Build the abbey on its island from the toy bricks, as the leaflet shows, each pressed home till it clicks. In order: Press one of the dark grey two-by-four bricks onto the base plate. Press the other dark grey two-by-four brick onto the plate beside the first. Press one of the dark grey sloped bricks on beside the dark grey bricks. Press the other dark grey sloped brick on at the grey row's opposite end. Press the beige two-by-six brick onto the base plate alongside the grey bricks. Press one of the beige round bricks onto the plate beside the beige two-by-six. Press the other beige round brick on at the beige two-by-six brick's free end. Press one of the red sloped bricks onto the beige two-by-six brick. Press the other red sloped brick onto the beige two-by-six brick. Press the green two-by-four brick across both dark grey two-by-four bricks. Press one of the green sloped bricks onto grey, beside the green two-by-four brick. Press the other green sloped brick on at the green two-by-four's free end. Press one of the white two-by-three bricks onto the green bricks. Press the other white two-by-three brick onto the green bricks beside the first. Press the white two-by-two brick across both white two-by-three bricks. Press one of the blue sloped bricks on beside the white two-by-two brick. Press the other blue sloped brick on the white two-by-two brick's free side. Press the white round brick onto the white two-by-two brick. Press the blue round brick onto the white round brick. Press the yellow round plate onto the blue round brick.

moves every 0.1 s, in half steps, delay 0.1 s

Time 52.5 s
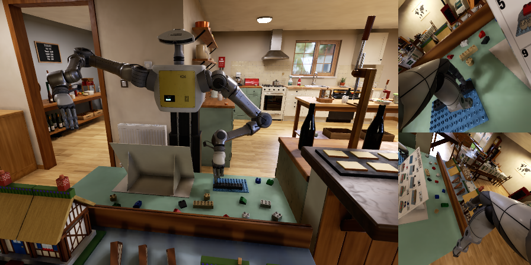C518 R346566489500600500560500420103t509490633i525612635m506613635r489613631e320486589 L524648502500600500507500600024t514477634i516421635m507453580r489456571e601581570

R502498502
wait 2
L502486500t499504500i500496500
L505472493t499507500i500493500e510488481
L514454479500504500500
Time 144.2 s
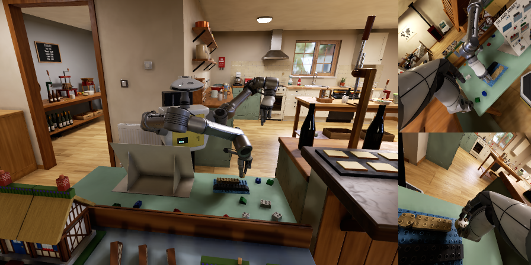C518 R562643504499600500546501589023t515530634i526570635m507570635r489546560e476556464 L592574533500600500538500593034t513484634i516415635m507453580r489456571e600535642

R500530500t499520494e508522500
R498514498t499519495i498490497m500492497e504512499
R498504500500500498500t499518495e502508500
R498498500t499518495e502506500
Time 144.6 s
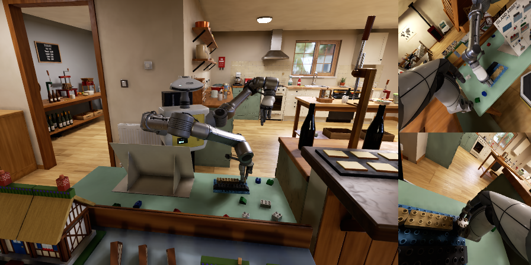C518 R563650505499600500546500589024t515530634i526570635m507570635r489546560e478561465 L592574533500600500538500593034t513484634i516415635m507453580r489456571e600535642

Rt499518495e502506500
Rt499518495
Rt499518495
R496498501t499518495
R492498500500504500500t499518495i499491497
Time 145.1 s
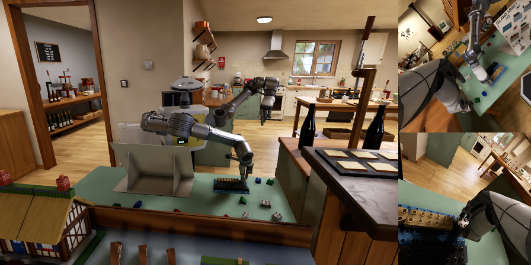C518 R563650505500600500546500589024t515529634i526570635m507570635r489546560e478561464 L592574533500600500538500593034t513484634i516415635m507453580r489456571e600535642

R485500499500506500500t498518495
R485502499t498518495
R490502502500502498500t498518494
R493504506t499519494
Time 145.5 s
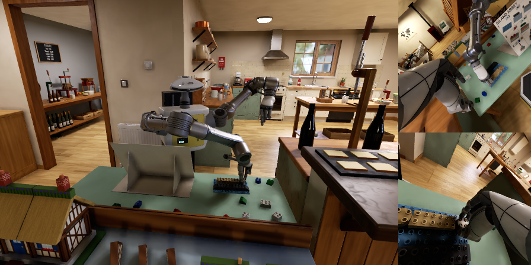C518 R561650504500600500548500587024t515529634i526570635m507570635r489546560e477560464 L592574533500600500538500593034t513484634i516415635m507453580r489456571e600535642

R495504505t499519494i498490497
R495502497t499521494i498489497m499491497
R496502491t499522494
R498502498t499522493m499490496
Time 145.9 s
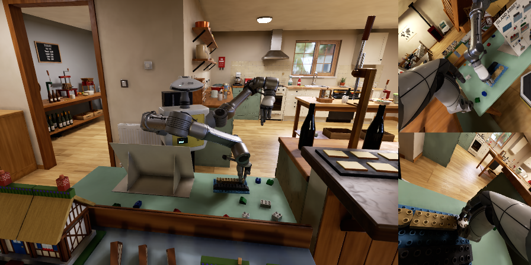C518 R561651505500600500549500587024t515530634i526570635m507570635r489546560e476559463 L592574533500600500538500593034t513484634i516415635m507453580r489456571e600535642

R499500506t499521493e509498506
R499500504t499520494
R497502496t499520494m500491497
R499508496t498520494
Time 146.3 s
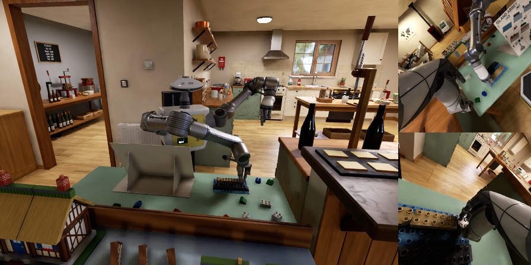C518 R561651505500600500549500587023t515530634i526570635m506569635r489546560e476559464 L592574533500600500538500593034t513484634i516415635m507453580r489456571e600535642

R500514500t498519494
R498518502t498519494
R498520500t498520494
R498518500t499522493
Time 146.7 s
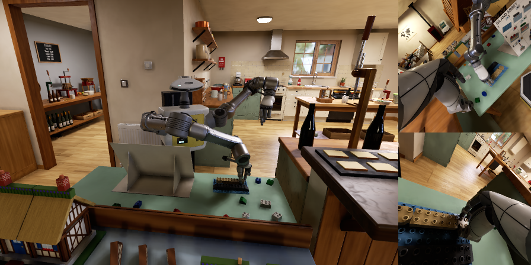C518 R561652504501600500549500587023t515529634i526569635m507569635r489546560e477560464 L592574533500600500538500593034t513484634i516415635m507453580r489456571e600535642

Rt502526492i498488497m500489496
Rt503527491i497487496m500488495
Rt503528491
Rt502521494i498490497m499491497
R498508500t500507498i500497499m500497499
R498502500t500499500i501500500m500501500
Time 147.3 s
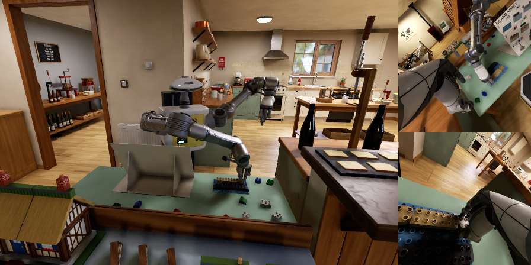C518 R561653504501600500549500587023t515529633i526569635m506569634r489546560e477561463 L592574533500600500538500593034t513484634i516415635m507453580r489456571e600535641

R498498500i500501500
R498494500m500501500
R498488500t500499500i500501500m500501500
R498482500t500498500i500503500m500503500
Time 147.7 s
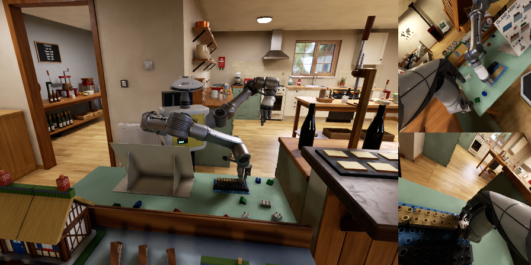C518 R561652504500600500549500587027t515527634i527571635m507571635r489546560e476560463 L592574533500600500538500593034t513484634i516415635m507453580r489456571e600536642

R496468501t499493500i500509500m500509500r500499503e498482502
R489452496t498490500i499511500m500512500r500498506e488468501
R467438480t498490500i499511500m500511500r500498508e461462488
R441432463t499494500r500498507e433462475
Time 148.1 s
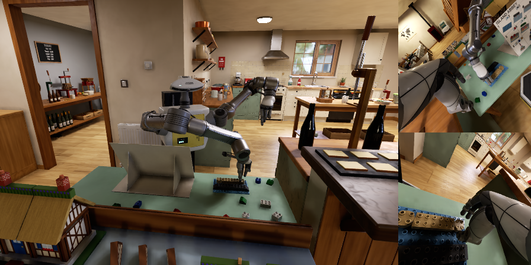C518 R560645503500600500549500587045t514520634i526581635m507581635r489545564e475556463 L592574533500600500538500593034t513484634i516415635m507453580r489456571e600535642

R418430448t500498500r500499505e409462468
R406432440m500501500e397466468
R399436437r500500502e390468474
R397440436e390474480
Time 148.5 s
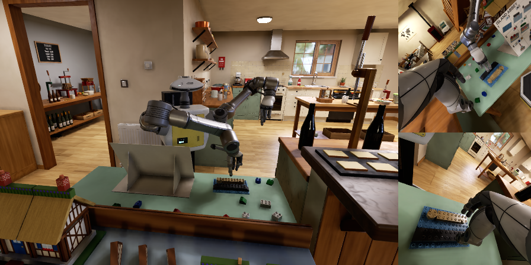C518 R542630492501600500549500587053t513516634i526585635m507585635r489543570e456547458 L592574533500600500538500593034t513484634i516415635m507453580r489456571e600535642

R397442436e388482485
R396442434e390488490
R396444434e394488500
R396444434501504504500e395486508
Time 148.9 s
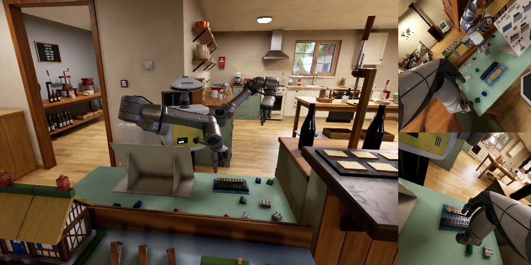C518 R521618479501600500549500587053t513516634i526585635m507585635r489543571e431542455 L592574533500600500538500593034t513484634i516415635m507453580r489456571e600535642

R394442434501516504500e389482517
R396442434500532502500e381478529
R396444434500548502500e376476542
R395444436500560502500e374478553
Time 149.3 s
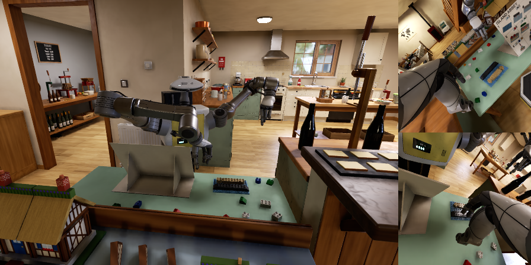C518 R500606465501600500563500578053t513516634i526585635m507585635r489543571e406537459 L592574533500600500538500593034t513484634i516415635m507453580r489456571e600535642

R395442436500570502500e377478565
R397442436500574502500e385482573
R399442435500576500500e393490575
R399444435500576500500e405498575
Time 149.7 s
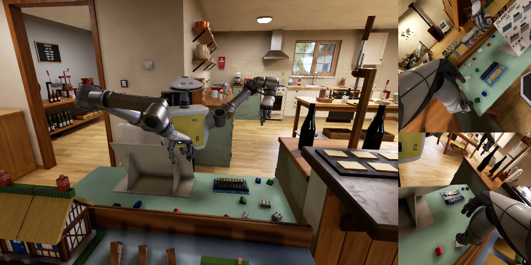C518 R478594451500600500593499537053t513516634i526585635m507585635r489543571e380533473 L592574533500600500538500593034t513484634i516415635m507453580r489456571e600535642

R399444435500576502500
R399444435498570502500
R406446440498560502500
R415452444498550502500
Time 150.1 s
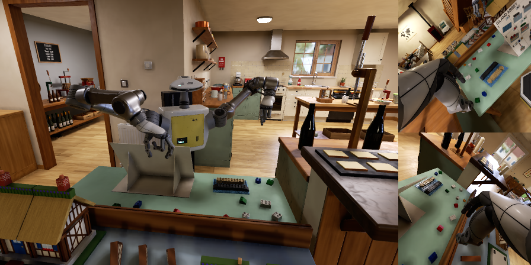C518 R456583438501600500599499485053t513516634i526585635m507585635r489543571e361535488 L592574533500600500538500593034t513484634i516415635m507453580r489456571e600535642

R429460454498536502500
R444468465498522502500
R462478475498510502500
R476484485
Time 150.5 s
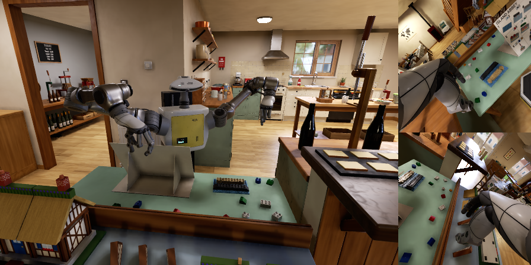C518 R442575429501600500593500462053t513516634i526585635m507585635r489543571e355538495 L592574533500600500538500593034t513484634i516415635m507453580r489456571e600535641

R489492494
R496496501500500500500
hold
R500498502
B500500499
B502499492
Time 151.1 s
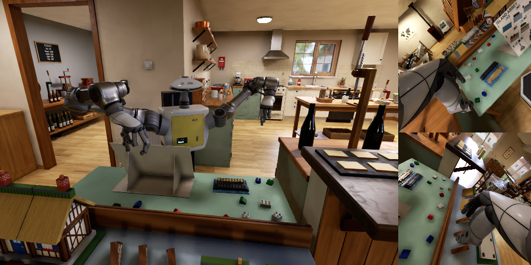C518 R440574427500600500592500462053t513516634i526585635m507585635r489543571e354538495 L591574533500600500538500593034t513484634i516415635m507453580r489456571e600535641

B505499480
B508498465
B511497452
B514496441
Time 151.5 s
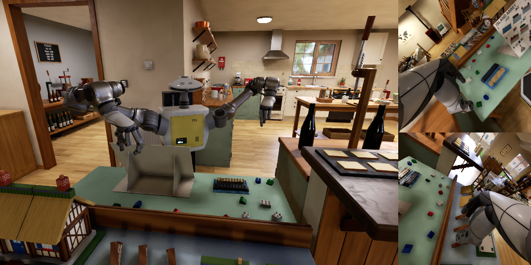C518 R432574428500600500590500457053t513516634i526585635m507585635r489543571e350538500 L589574525500600500543500590034t513484634i516415635m507453580r489456571e603535632

B516495433
B517494427
B517494426
B517495427
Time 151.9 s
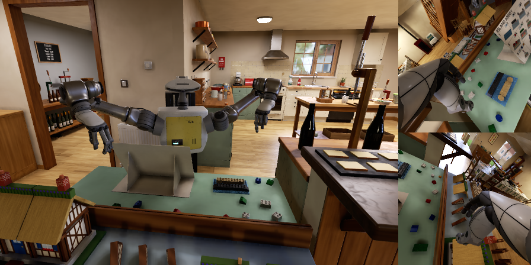C518 R402574431500600500580500440053t513516634i526585635m507585635r489543571e336538518 L575574497500600500559500580034t513484634i516415635m507453580r489456571e610535599

B516495430
B514496439
B512496450
B509497462
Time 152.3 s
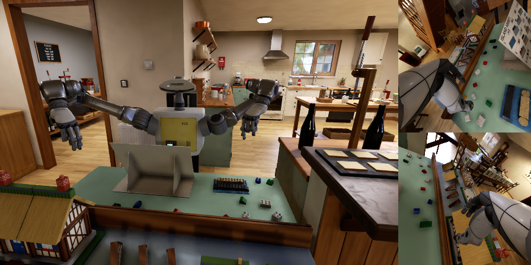C518 R372574441500600500566500425053t513516634i526585635m507585635r489543571e325538540 L555574470500600500574500567034t513484634i516415635m507453580r489456571e610535564

B505498476
hold
hold
hold
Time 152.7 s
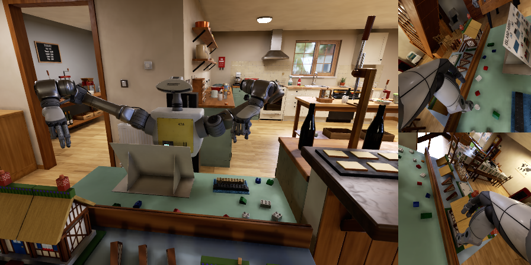C518 R361574447501600500560500420053t513516634i526585635m507585635r489543571e322538549 L545574462500600500579500561034t513484634i516415635m507453580r489456571e608535551

hold
hold
hold
hold
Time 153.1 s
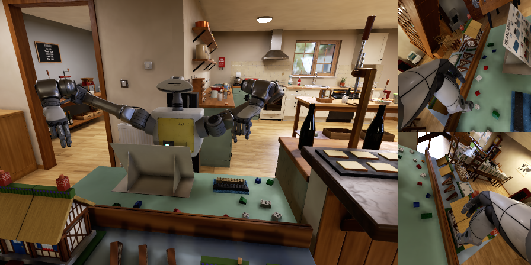C518 R362574447500600500561500420053t513516634i526585635m507585635r489543571e322538548 L546574462500600500579500561034t513484634i516415635m507453580r489456571e608535551

L501498506t500499500
L497496515500508500500i500501500
L494494528500518500500
L488492551500536500500
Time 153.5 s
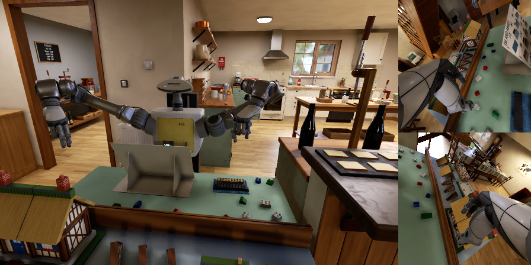C518 R362574447500600500561500420053t513516634i526585635m507585635r489543571e322538548 L546574463500600500581500559034t513484634i516415635m507453580r489456571e608536552

L480492572500556500500
L472494579500572500500
L468498574500580500500
L471504555502568502500
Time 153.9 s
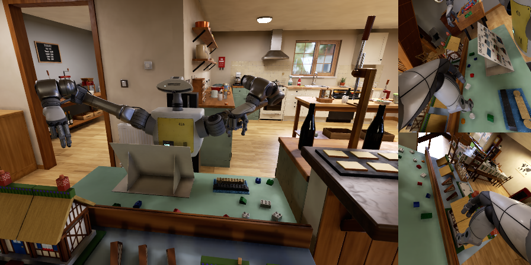C518 R362574447500600500561500420053t513516634i526585635m507585635r489543571e322538548 L542573476500600499597500526033t513483634i516415635m507453580r489456571e609539553

L475508536504550501500
L477510525502542500500e512518442
L478510523502540500500e517530433
L477512519502540500500e513528428
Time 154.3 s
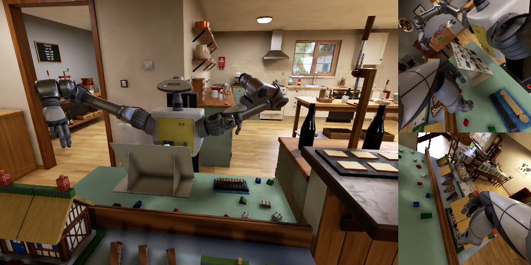C518 R362574447500600500561500420053t513516634i526585635m507585635r489543571e322538548 L536574485500600499599500485033t513483634i516415635m507453580r489456571e612543543

L474516512502542500500e505514425
L473518508500542500500e497502429
L473518506500542500500e491494437
L477516505500538500500e487482448
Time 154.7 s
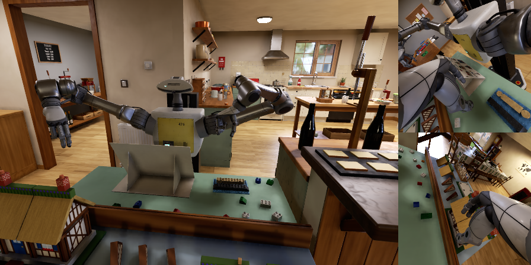C518 R362574447500600500561500420053t513516634i526585635m507585635r489543571e322538548 L531578487500600500590500456033t513483634i516415635m507453580r489456571e614547529

L482516500500532500500e483474457
L483516497500530500500e480466463
L485514495500528500500e477460468
L487514495500526500500e480472465
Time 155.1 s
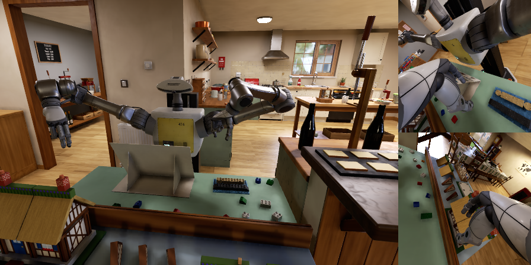C518 R362574447500600500561500420053t513516634i526585635m507585635r489543571e322538548 L526581487500600500576500435033t513483634i516415635m507453580r489456571e610542519

L487516495498526500500e483490457
L487516495500526500500e487508446
L489510494500522500500e492526442
L491506498500516502500e496534450
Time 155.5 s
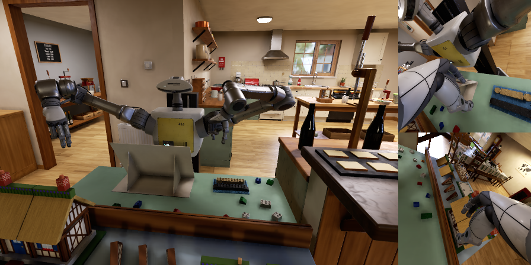C518 R362574447500600500561500420053t513516634i526585635m507585635r489543571e322538548 L523585486500600500561500421033t513483634i516415635m507453580r489456571e606539511

L493506497500514502500e494522462
L493508497500516500500
L491508498500516500500
L491506496500514500500
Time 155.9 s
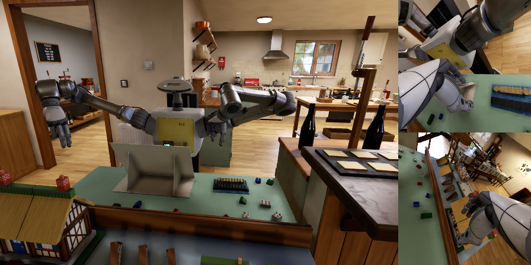C518 R362574447500600500561500420053t513516634i526585635m507585635r489543571e322538548 L521587485500600500551500414033t513483634i516415635m507453580r489456571e605543502

L493506495500514500500
L493508495500516500500
L493508495500516500500
L493508495500516500500
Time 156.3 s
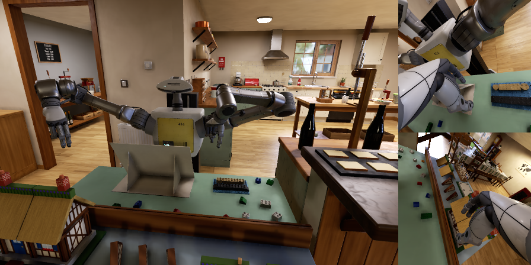C518 R362574447500600500561500420053t513516634i526585635m507585635r489543571e322538548 L519588483500600500541500409033t513483634i516415635m507453580r489456571e602543496

L483520485500536500500
L465540470500564500500
L447556454500578500500e406512375
L439568443498578500500e393522377
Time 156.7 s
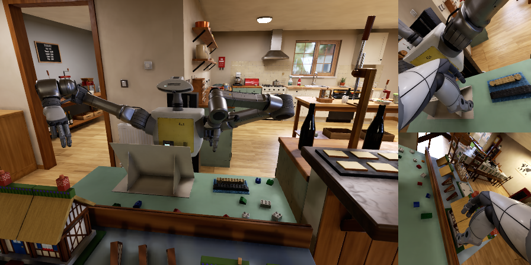C518 R362574447500600500561500420053t513516634i526585635m507585635r489543571e322538549 L515593480500600501514501401033t513483634i516415635m507453580r489456571e594545483

L432574439498554500500e398536395
L430580437498524500500
L429582433
L430582431
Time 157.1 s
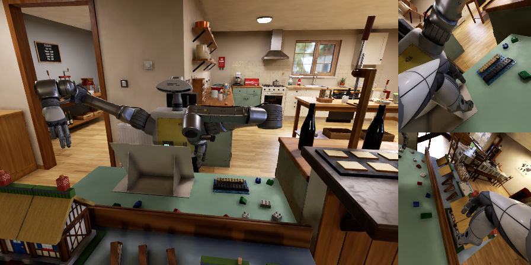C518 R362574447500600500561500420053t513516634i526585635m507585635r489543571e322538549 L501609467501600502475502403033t513483634i516415635m507453580r489456571e573552461

L430584431e424556449
L431586433e421554455
L436584440
L444582446
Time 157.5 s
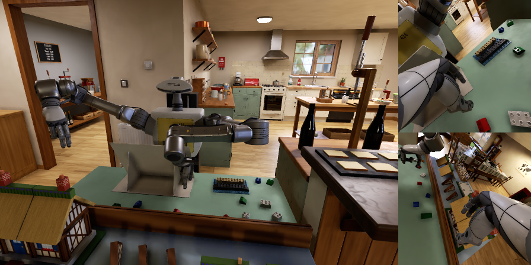C518 R362574447500600500561500420053t513516634i526585635m507585635r489543571e322538549 L485627452501600502475502403033t513483634i516415635m507453580r489456571e556565449

L459572460
L473562471
L487546484
L497532495e489518496
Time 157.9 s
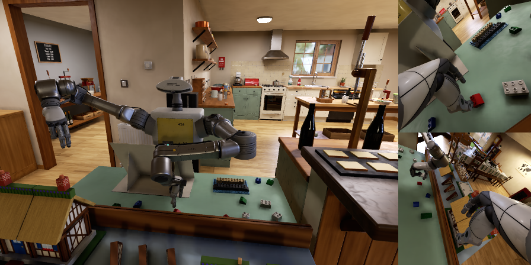C518 R362574447500600500561500420053t513516634i526585635m507585635r489543571e322538549 L475643443501600502475502403033t513483634i516415635m507453580r489456571e545576445

L502516500e496502499
Le498500498
hold
hold
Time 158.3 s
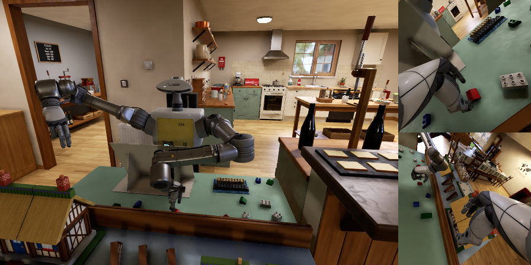C518 R362574447500600500561500420053t513516634i526585635m507585635r489543571e322538549 L475648442500600501475501403033t513483634i516415635m507453580r489456571e544578444

hold
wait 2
L504498499
hold
L502498502
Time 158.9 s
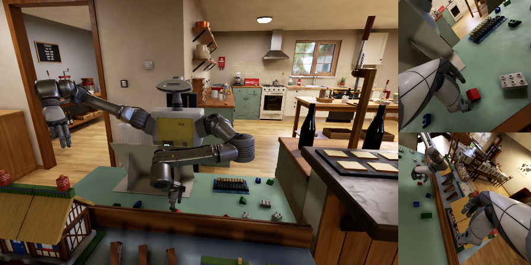C518 R362574447500600500561500420053t513516634i526585635m507585635r489543571e322538549 L475648442500600500475500403033t513483634i516415635m507453580r489456571e544578444

hold
hold
L500508500500498500500t500499500i500502500
L498516500500496500500t501497500i500505500
L498524500
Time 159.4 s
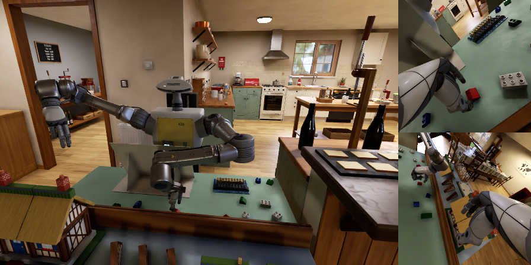C518 R362574447500600500561500420053t513516634i526585635m507585635r489543571e322538549 L475649442500600500476500403032t513483634i516416635m507453580r489456571e544579444

L500526500t501497500i500505500
L502520502t501497500i500505500
L502510502
Lt501497500i500505500
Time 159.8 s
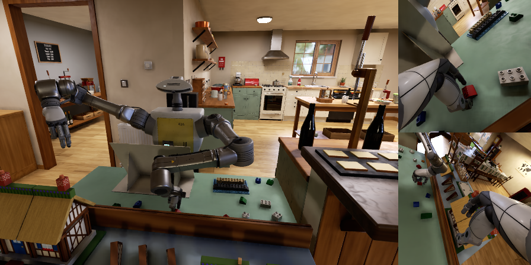C518 R362574447500600500561500420053t513516634i526585635m507585635r489543571e322538549 L474654441500600501477501403025t514479634i516423635m507453580r489456571e543582444

Lt501497501i500505500
Li500505500
Lt501496500i500505500
Lt501495500i500505500
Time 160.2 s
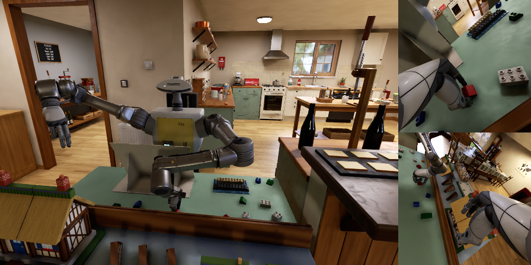C518 R362574447500600500561500420053t513516634i526585635m507585635r489543571e322538549 L474654441500600500477500403019t514476634i517428635m507453580r489456571e543582444

Lt501495500i500505500
Lt501491498i501508497m500500499
Lt502475492i504524490m500500497r500500497
Lt504460484i507537481m500500496
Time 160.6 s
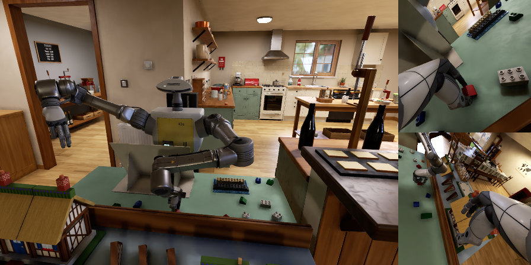C518 R362574447500600500561500420053t513516634i526585635m507585635r489543571e322538549 L474654441500600500477500403016t515474634i517431635m507453580r489456571e543582444

L504488501498496500500t505457481i508540479r500500497
L509474502498492500500t505457481m500500497r500500497
L525454503498482500500t505458481m500500497r500500497
L543438501500470500500t505458482m500500497r500500497e559456518
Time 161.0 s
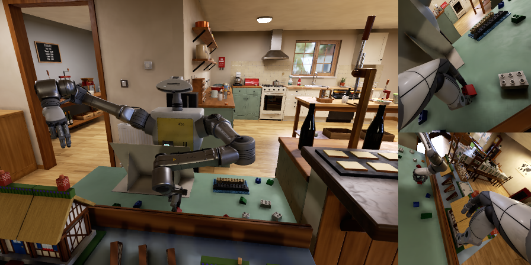C518 R362574447500600500561500420053t513516634i526585635m507585635r489543571e322538549 L475650442500600499481500402014t515472634i517431635m507453576r489456567e545581445

L566424501500454502500t504459482i508541479m500500497r500499497
L584416499500438502500t504459482m500500497r500499497
L594412499500426500500t504459482m500500497r500499497
L596416500502422500500t505459481m500500497r500499497e621444579
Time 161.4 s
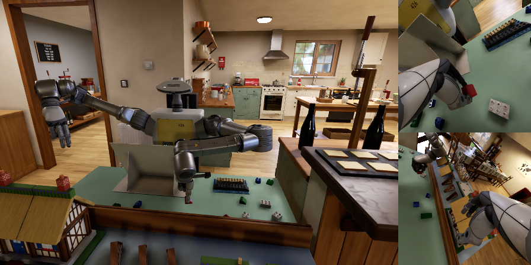C518 R362574447500600500561500420053t513516634i526585635m507585635r489543571e322539549 L490634441500600498519499402014t515472634i517431635m507453572r489455563e564570452

L592422501502420502500t505459481i508541478m500499497e613442591
L590426500502418502500t504459482r500499499
L588430500502418500500t504459482m500499498
L586430500502418500500t504459482
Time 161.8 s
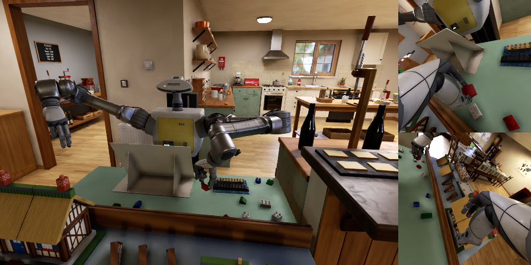C518 R362574447500600500561500420053t513516634i526585635m507585635r489543571e322538549 L509618441500600499571499430014t515471634i517431635m507452568r489454560e589558471

L584430501500418500500t504459482
L586428500500418500500t504459482
L590426500500418500500t504459482
L592426499500418500500t504459482
